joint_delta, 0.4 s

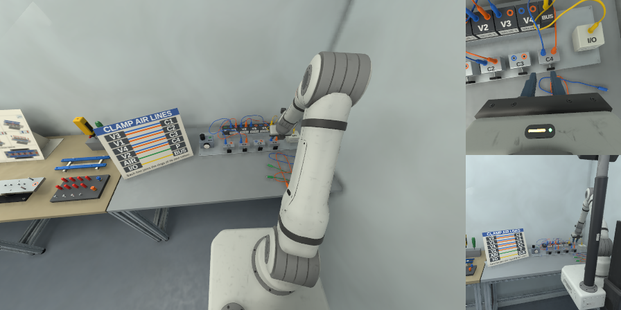R joints 14 32 111 24 9 -35, 649 -127 149, 48 -5 -88, -3 -100 4, 29. Torso joints 528. Base. Camera 1 147 755, 65 -3 -76, -4 -100 0

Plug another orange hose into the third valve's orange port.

R559470458427699391500
